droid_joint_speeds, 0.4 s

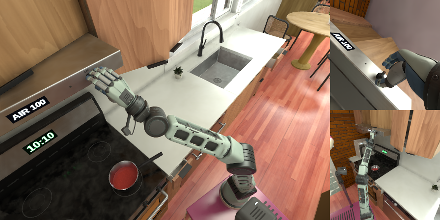R joints -76 15 -28 47 37 -17 -59, 652 465 1626, 88 45 15, -26 19 95, 39, tips 13 12 105, 17 65 105, 4 64 105, -11 65 102, -23 66 92. Camera 215 501 1946, 56 -35 -76, -55 -84 -2

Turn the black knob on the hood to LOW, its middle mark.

[0.06, 0.05, 0.00, -0.08, 0.01, 0.04, 0.04, 0.68, 0.000, 0.011, 0.000, 0.000, -0.015, 0.000, 0.000, -0.015, 0.000, 0.000, -0.017, 0.000, 0.000, -0.016, 0.000]
